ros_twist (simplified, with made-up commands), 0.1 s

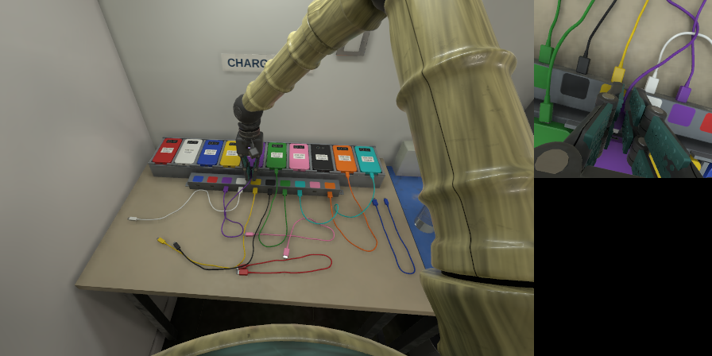R 771 -89 884, -10 2 -99, 27 96 -1, 11. Base. Camera 131 -17 1495, 70 -14 -70, -19 -98 0

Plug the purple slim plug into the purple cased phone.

twist: {linear: {x: 0.012, y: 0.000, z: -0.003}, angular: {x: 0.00, y: 0.00, z: 0.00}}
gripper: {position: 0.000}
cmd_vel: {linear: {x: 0.000, y: 0.000}, angular: {z: 0.00}}
